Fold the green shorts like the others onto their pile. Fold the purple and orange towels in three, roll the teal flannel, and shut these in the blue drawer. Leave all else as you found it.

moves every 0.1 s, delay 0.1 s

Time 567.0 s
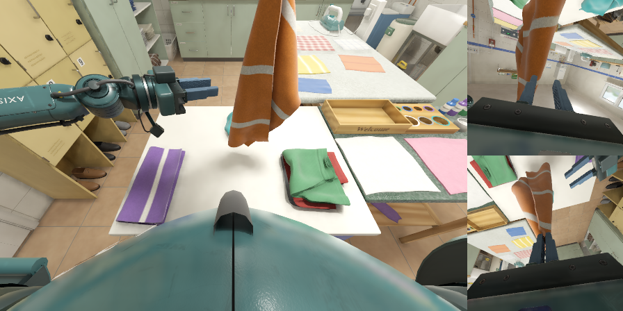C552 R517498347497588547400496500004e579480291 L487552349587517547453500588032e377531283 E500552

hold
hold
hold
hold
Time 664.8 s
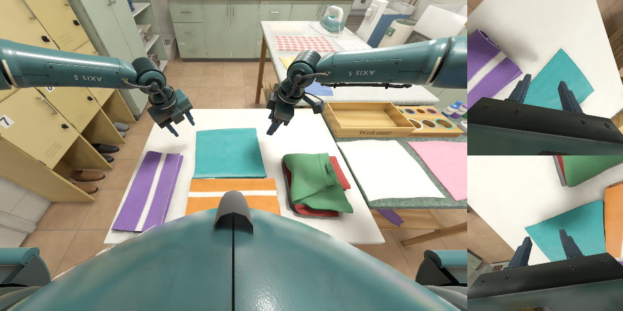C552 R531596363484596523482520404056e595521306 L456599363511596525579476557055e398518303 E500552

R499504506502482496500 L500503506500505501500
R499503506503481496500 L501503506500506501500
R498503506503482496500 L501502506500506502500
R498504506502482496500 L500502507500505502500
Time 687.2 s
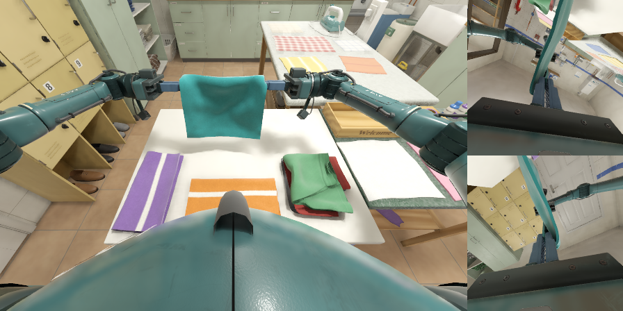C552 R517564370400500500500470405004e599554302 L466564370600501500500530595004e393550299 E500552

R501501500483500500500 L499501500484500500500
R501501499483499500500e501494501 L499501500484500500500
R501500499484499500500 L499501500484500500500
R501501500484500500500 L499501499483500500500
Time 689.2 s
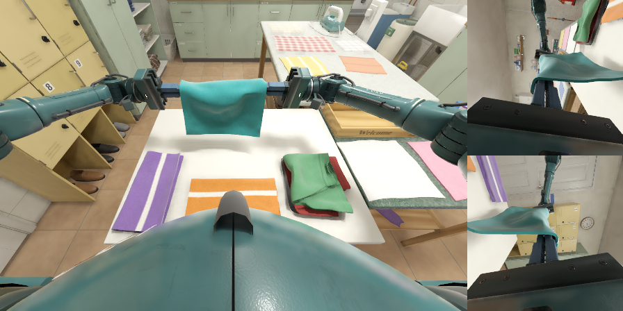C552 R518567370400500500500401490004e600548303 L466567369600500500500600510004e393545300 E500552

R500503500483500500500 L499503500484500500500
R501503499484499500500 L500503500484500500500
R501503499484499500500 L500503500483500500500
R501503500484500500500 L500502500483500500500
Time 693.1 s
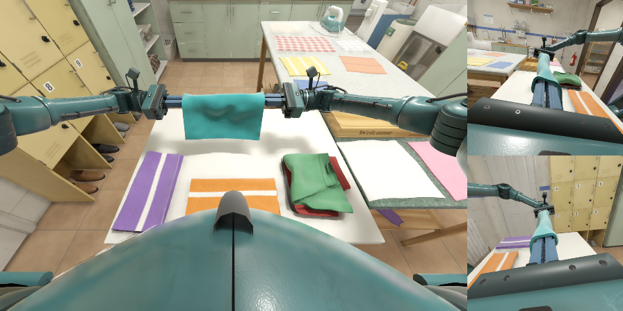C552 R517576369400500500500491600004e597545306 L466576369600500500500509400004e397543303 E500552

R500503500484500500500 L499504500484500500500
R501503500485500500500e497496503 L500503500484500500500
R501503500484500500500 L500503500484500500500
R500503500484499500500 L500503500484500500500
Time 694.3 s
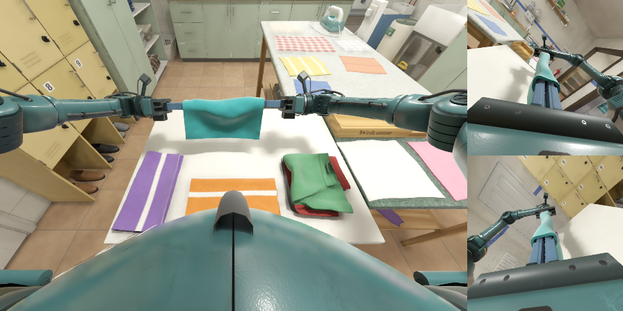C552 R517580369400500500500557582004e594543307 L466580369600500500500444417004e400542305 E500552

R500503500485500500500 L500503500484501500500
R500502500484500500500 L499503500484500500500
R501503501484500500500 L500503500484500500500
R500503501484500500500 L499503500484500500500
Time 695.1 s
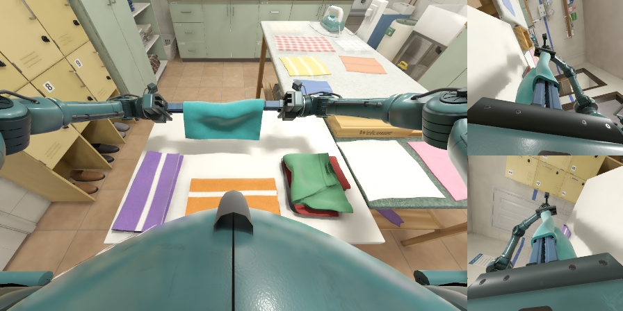C552 R517582369400500500500587549004e592543309 L466582369600500500500413451004e401543306 E500552

R500503501484499500500 L499503501484500500500
R500503501485500500500 L500503501484500500500
R501503501485500500500e501505498 L500502501484500500500
R501502501484500500500 L500502501484500500500
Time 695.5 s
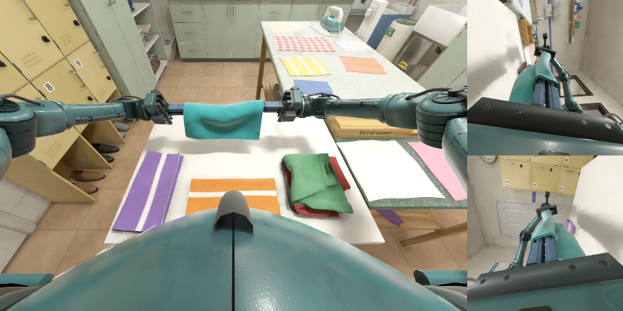C552 R517584370400500500500596529004e590543310 L466584370600499500499404472004e402545306 E500552

R501503501484500500500 L499502501485500500500
R500502501485500500500 L499503501486500500500
R500502501487500500500 L499503501487500500500
R500501501490500500500 L500502501489500500500
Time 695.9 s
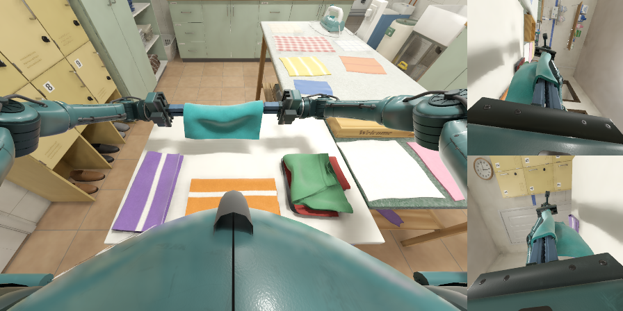C552 R517585370400500500500600507004e590544310 L466585370600499500499400493004e403546306 E500552

R500501500493500500500 L500501500492500500500
R500501500496500500500
hold
hold
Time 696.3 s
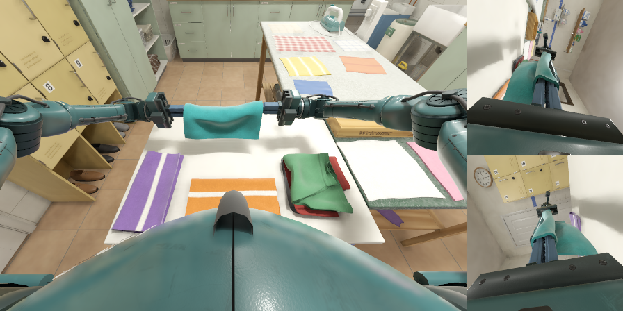C552 R517585370400501500501600498004e589545310 L466585370600499500499400502004e403546307 E500552

hold
hold
hold
L500500501500500501500
R501500501500500498500 L500500502500501503500
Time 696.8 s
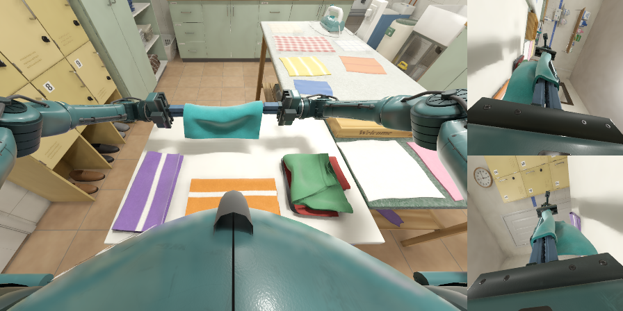C552 R517585370400501500501600498004e589545310 L466585370600499500499400502004e403546307 E500552

R501501503500500495500 L500501503499501505500
R500502506500500492500 L500503505499500508500
R499503508499500489500 L499504508500500511500
R500504509499500487500 L499504510500500513500
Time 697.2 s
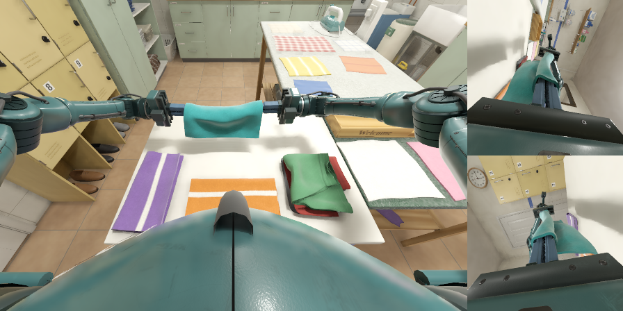C552 R517586372400507500507600499004e589543310 L466586371600506500506400502004e404544307 E500552

R501505510500500486500 L500506510500500515500e503492503
R501506510500500485500e493490504 L501506510500500516500e504489503
R500506511500500485500 L499506511500500515500
R500506511500500485500 L500506512500500515500
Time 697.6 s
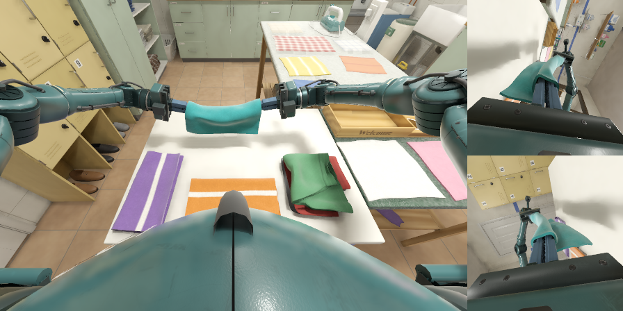C552 R518588376403526499526597498004e586537312 L466588375597526500526403502004e406540309 E500552

R500508512500500485500 L500508512500500516500
R499509513500500485500 L500509513500500516500e515495506
R499511512500500485500e483497505 L500512513500500515500e517499506
R500512511500501484500e485497504 L500513511500500515500e516499505
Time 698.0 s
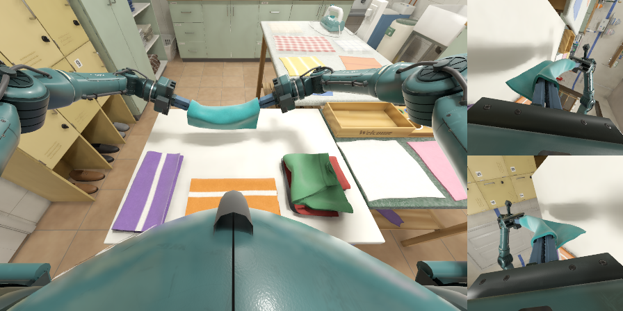C552 R518591381411545499545589498004e579534315 L466591381589546499546411502004e412536312 E500552

R501513508500501485500e487498504 L500514507500500515500e512498504
R500516501500500489500e493499501 L500515501500500511500
R500518495500500493500e500500500 L499518495500500507500
R500520490500500495500e506500499 L499520491500500505500
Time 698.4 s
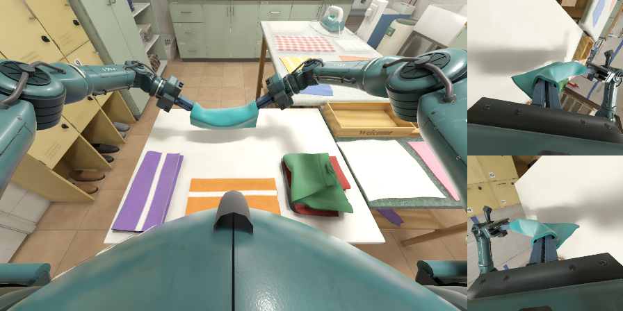C552 R518596384421562500562579498004e574534316 L466596384578562499562422502004e417536314 E500552

R501520489500500495500e507499499 L499520488500500505500
R501520488500500496500e507499499 L500519487500500504500
R501519487500500497500e507499499 L499517487500500503500
R501518486500500497500 L499518486500500503500
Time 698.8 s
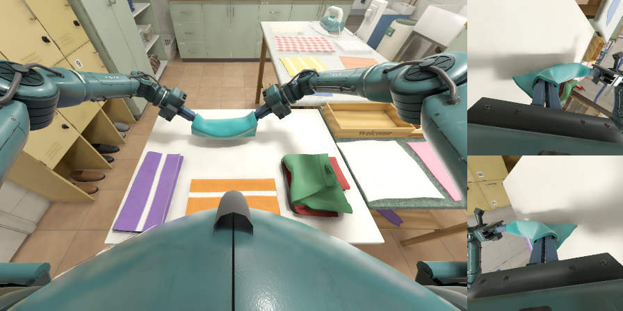C552 R517605379425566500566575498004e576534315 L466605379574567500567426502004e414535313 E500552

R501517486500500497500 L500517486
R501516486500500497500 L500516485500500502500
R501516486500500497500 L499516485500500503500
R501516486500500497500 L499515485500500504500
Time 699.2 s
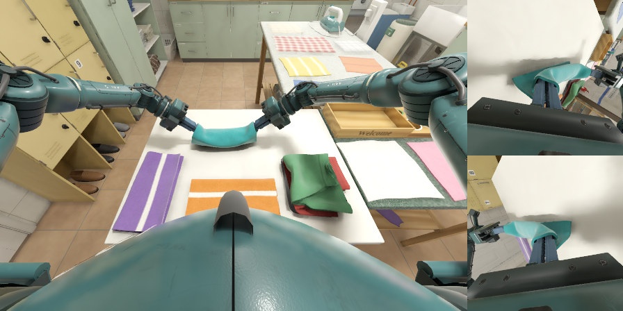C552 R518613373428569500569572498004e580534314 L466613373572569500569428502004e411535311 E500552

R501516485500500497500 L499515485
R501514485500500497500 L500514485500500503500
R501512487500500497500 L499513487
R501509490 L499509490500500502500
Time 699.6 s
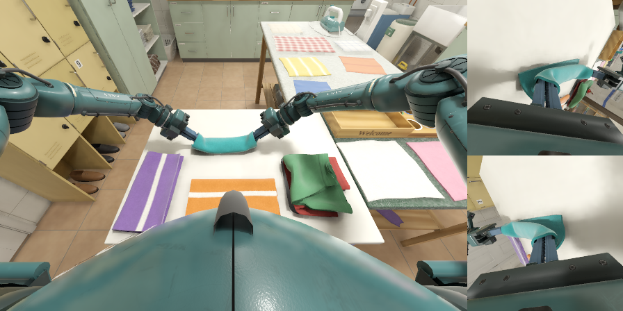C552 R518619367430571500571570498004e582534314 L466619367570572500572430502004e408535310 E500552

R501507493 L499506492499500502500
R501504496500500499500 L500503495
hold
hold
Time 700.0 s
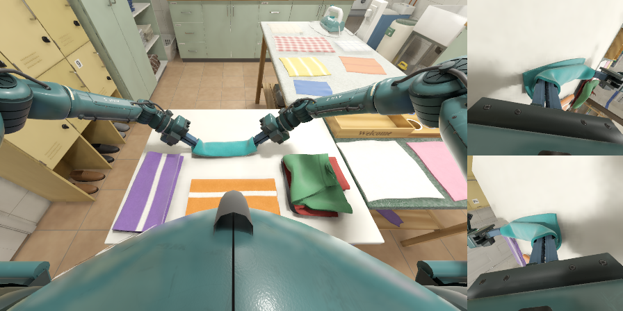C552 R518622364431572500572569498004e583534313 L466622364568573499573432503004e406534309 E500552

hold
R500500500500500499510
R500500500500500499508
hold
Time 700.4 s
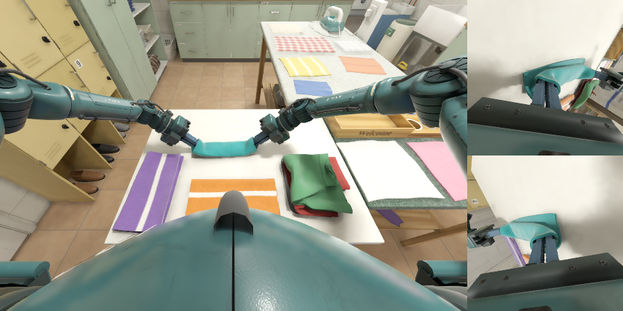C552 R518622364432573500573568498009e583534313 L466622364568573499573432503004e407534309 E500552

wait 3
R502499500
R503497500
R506496500500500501500
R508495500
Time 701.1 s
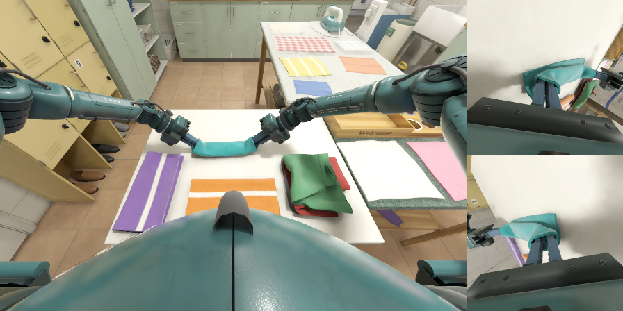C552 R518621363432573500573568498011e583533313 L466622364568573499573432502004e407534309 E500552

R509494500
R509492500
R510492500
R509492500
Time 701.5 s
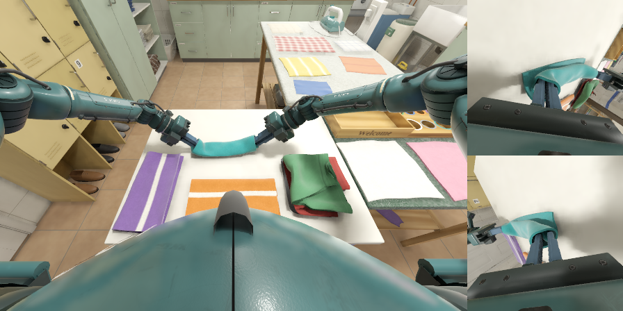C552 R522619363431573500573569498012e586532312 L466622364568573499573432503004e407534309 E500552

R509493500
R509492500
R509493500
R508494500
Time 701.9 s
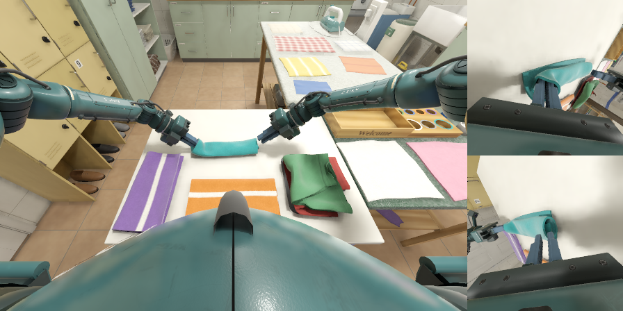C552 R525616363431573500573569498012e589529311 L465622364568573499573432502004e407534309 E500552

R506496500
R504496500
R502498500
hold
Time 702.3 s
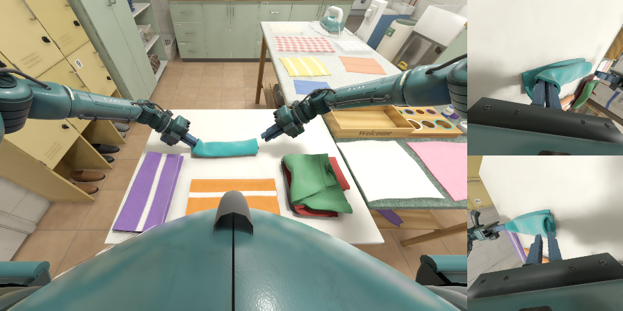C552 R528613363431573500573569498012e590528310 L465622364568573499573432502004e407534309 E500552

hold
hold
R500498500502498499540
R500496500504496498540
R500494500506493497540
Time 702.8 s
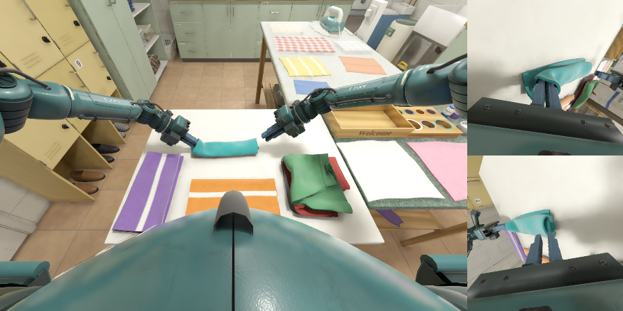C552 R528613363432573500573568499017e590527310 L465622364568573499573432502004e407534309 E500552

R500494499508490496540
R501492499510488495540
R501491499512488494540
R500491499512488494540
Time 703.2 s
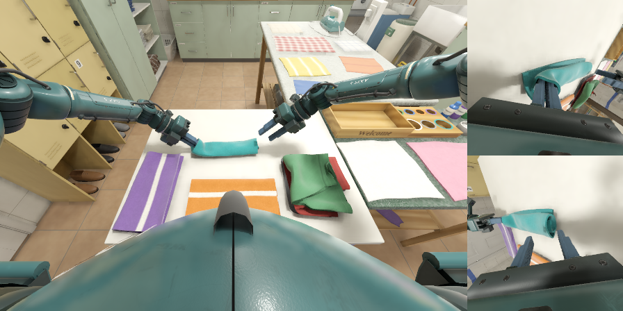C552 R528610363436576499575564517053e590524309 L465622364568573499573432502004e407534309 E500552

R499492500511487494540
R500492500511487494539
R500493499511487494500
R499493499512487494500
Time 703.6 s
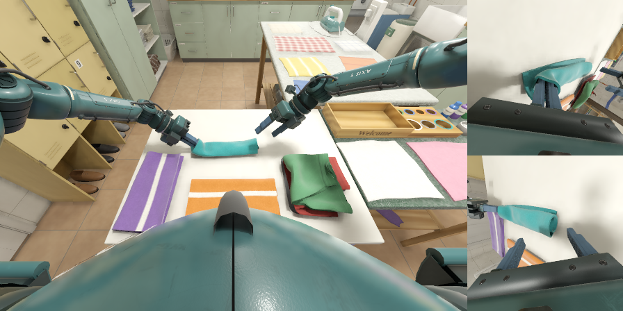C552 R528607363442582501575552541089e589518309 L466622364568573499573432503004e407534309 E500552

R499494499512487494500
R499495500512487495500
R499496499511487494500
R498496499510487494500e499495498
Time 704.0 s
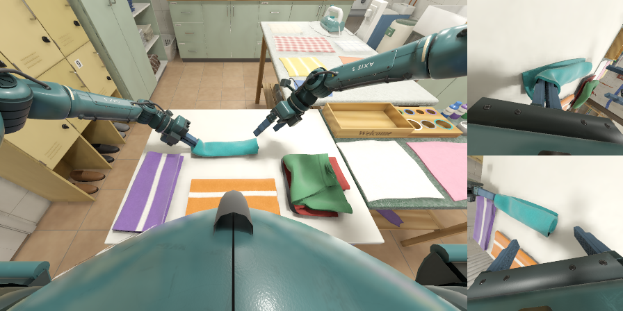C552 R528604363448585505569538562110e588514308 L466622364568573499573432502004e407534309 E500552

R498497499510486494500e500497498
R498498499509486494500e500499499
R497498499508485494500e499500501
R496499498507485493500e499502501
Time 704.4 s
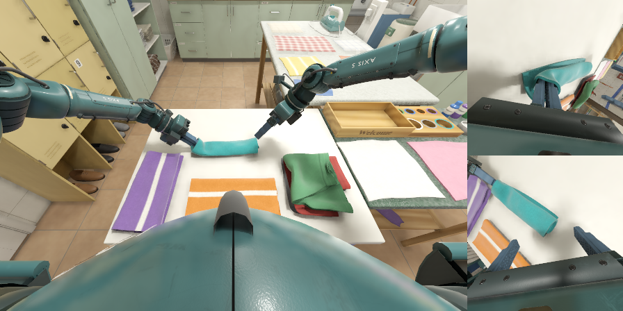C552 R527602363454588508557522579110e588511307 L465621364568573499573432502004e406534309 E500552

R496499498507485493500e500503501
R495499498508485493500e499502501
R495498499508485494500e499501501
R494499498508485494500e496500502
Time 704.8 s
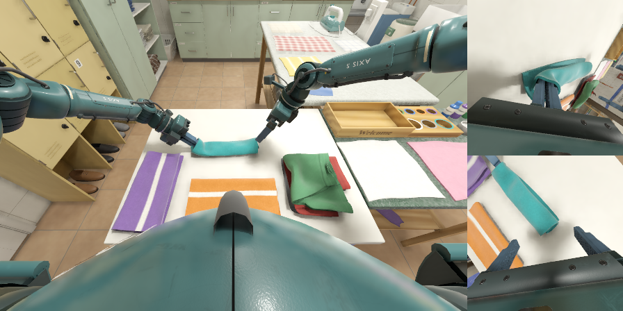C552 R525602362461592509539508592110e588512308 L465621364568573499573432502004e406534309 E500552

R494499499507485493500e496499501
R493499499507485493500e496501502
R493499498507485493500e495500502
R492499498508485494500e495500502
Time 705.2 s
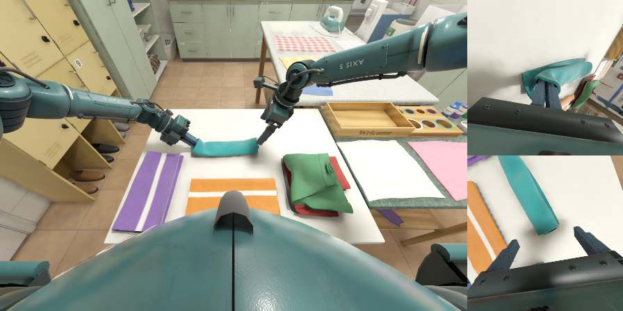C552 R523601362467594511518495598110e586513309 L466621364568573499573432502004e407534309 E500552

R492499498507486494500e497503502
R495499499505491496500
hold
hold
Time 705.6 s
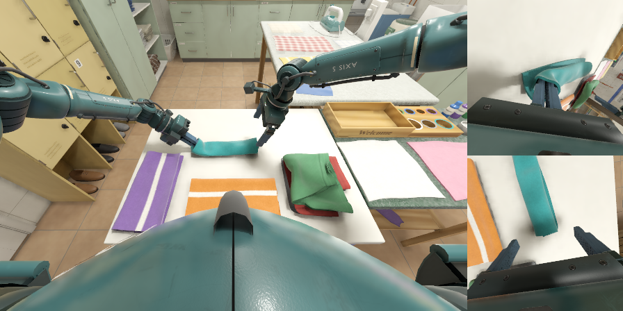C552 R520600361473595515498484599110e585513310 L466621364568573499573432502004e407534309 E500552

hold
R497500500503494497500
R493500500506488495500
R490499499507485494500e492499503
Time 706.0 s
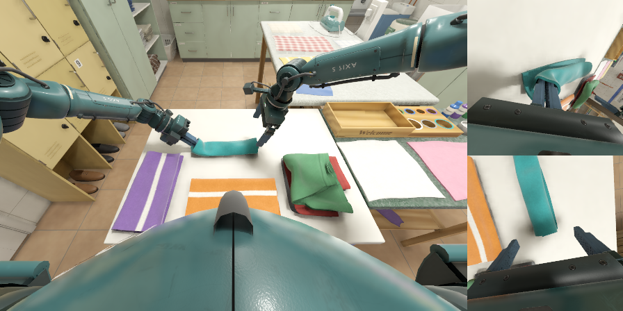C552 R520600361473595516495482598110e584513310 L465621364568573499573432502004e406534309 E500552

R491499499508485493500e495503503
R492500498508485493500
R491501498507485493500
R490500499506485493500
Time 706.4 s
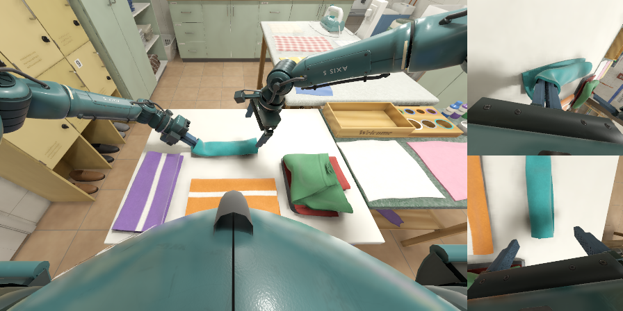C552 R516600360478595521472473592110e581513311 L465621364568573499573432503004e406534309 E500552

R490500499505484493500
R491501499504484493500
R490502498504484492500
R490503498503484492500
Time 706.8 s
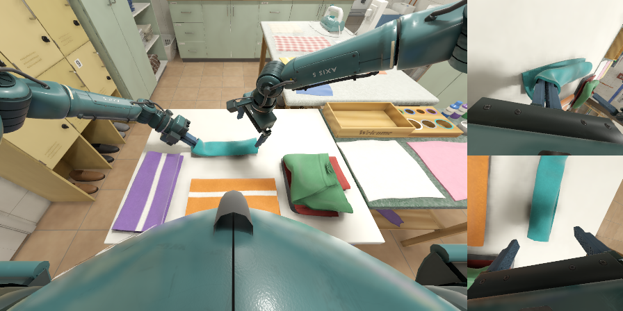C552 R512600360483596524449471581110e576512312 L465621364568573499573432502004e406534309 E500552

R489503498503484492500
R489504499503484492500
R489504499503484492500
R488505498503484492500
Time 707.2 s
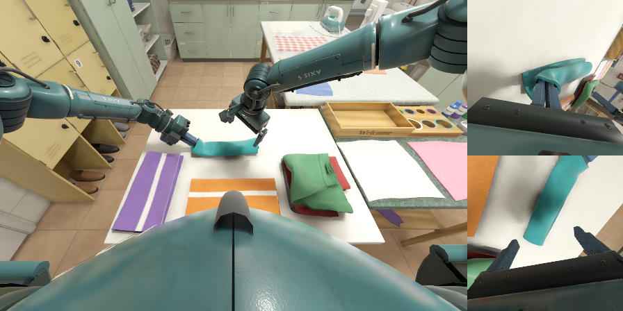C552 R507602359488596525428474565110e570512313 L465621364568573499573432502004e406534309 E500552

R487505498503484493500
R487506498503484492500
R488507499503484492500
R487507499503484492500
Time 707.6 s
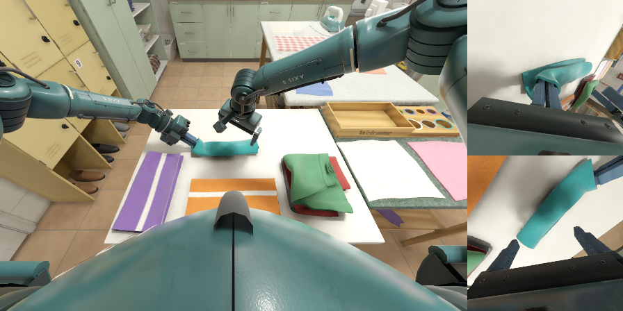C552 R502604359493596527413481545110e563513315 L465621364568573499573432502004e406534309 E500552

R486507499503484493500
R486507499504484492500
R486508499504484492500
R486507498503485493500e482503500
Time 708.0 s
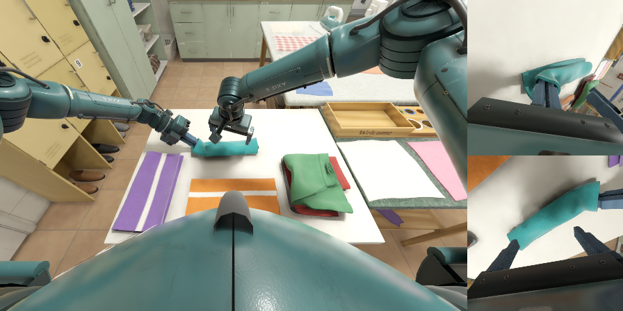C552 R497607358497595530403490523110e556515316 L465621364568573499573432502004e406534309 E500552

R488507499502487494500e482501499
R491505500502490495500e486501499
R493503499502493496500
R496502499501496498500
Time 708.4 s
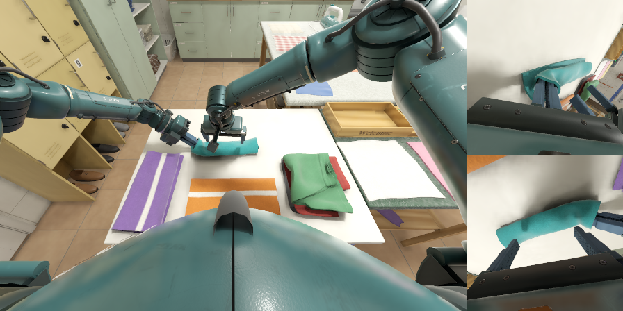C552 R492610358500594534400499504110e549516315 L466621364568573499573432502004e407534309 E500552

hold
hold
hold
R500502502498499501500
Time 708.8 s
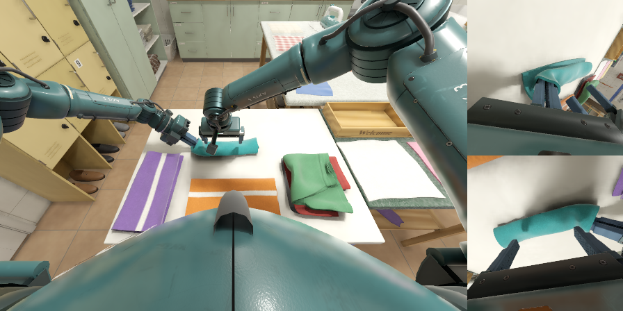C552 R491610358501594535400501500110e547516315 L465621364568573499573432502004e406534309 E500552

R500504503495498501500
R500507505492497500500
R500510505491497500500
R500513506489496500500
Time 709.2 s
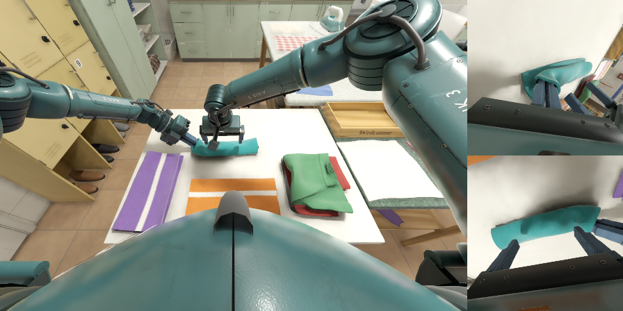C552 R491612359499596527400500497110e548519316 L465621364568573499573432502004e406534309 E500552

R500515506489495500500
R499515505492497500500
R500514504
R500511503
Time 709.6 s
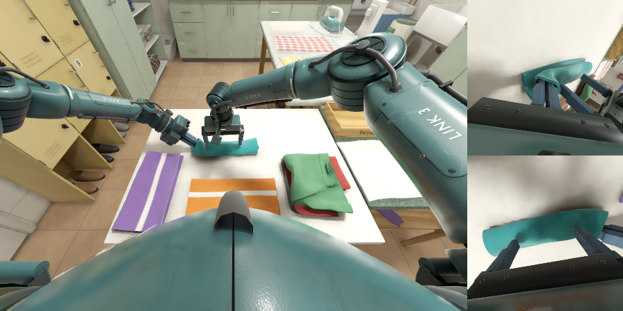C552 R491618362499599514400500492110e547529317 L465621364568573499573432503004e406534309 E500552

R500509503
R499505502
hold
hold
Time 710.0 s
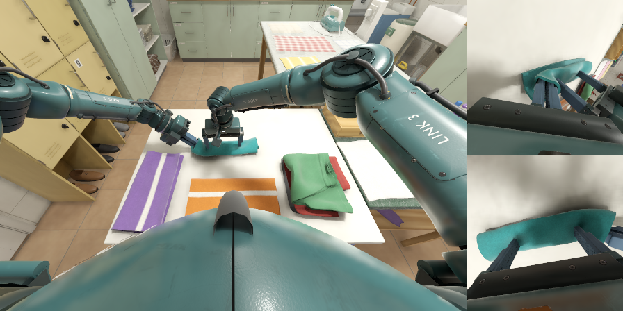C552 R491621363499599515400500492110e546532317 L465621364568573499573432502004e406534309 E500552

hold
L500500500501500500510
L500500500501500500508
hold
hold
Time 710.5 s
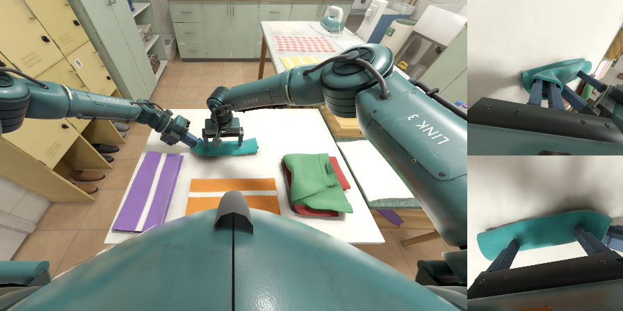C552 R491621363499599515400500492110e546532317 L466621364568573500573432502012e406534309 E500552

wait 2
L498499500
L496498500
L494496500499500500500
L492494500
L491493501
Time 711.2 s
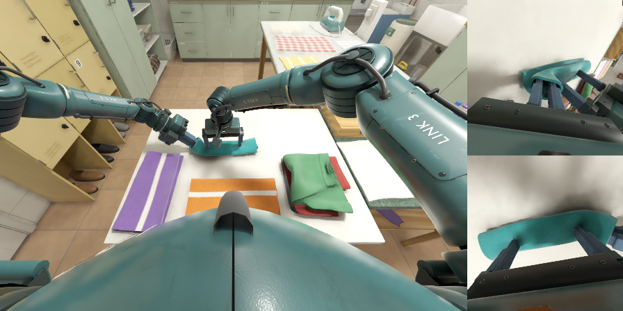C552 R491621363499599515400500492110e546532317 L464620364568573500573432502012e405533309 E500552

L490493500
L490492500
L490492500
L490492500
